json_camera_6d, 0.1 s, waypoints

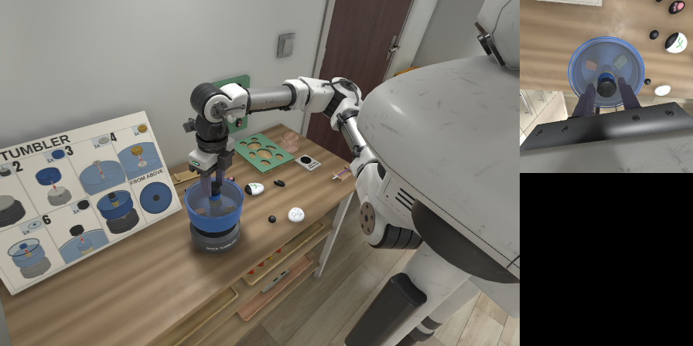R -115 32 704, -8 77 63, 50 -52 69, 42. Base. Camera 671, 8 -77 -63
{"arm": {"position": [-0.115, 0.032, 0.704], "rotation": [-0.860, -0.373, 0.348, 0.504, -0.515, 0.693], "gripper": 0.042}, "base": [0.000, 0.000, 0.000]}

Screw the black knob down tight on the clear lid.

{"arm": {"position": [-0.116, 0.032, 0.703], "rotation": [-0.969, 0.090, -0.230, -0.234, -0.629, 0.741], "gripper": 0.042}, "base": [0.000, 0.000, 0.000]}
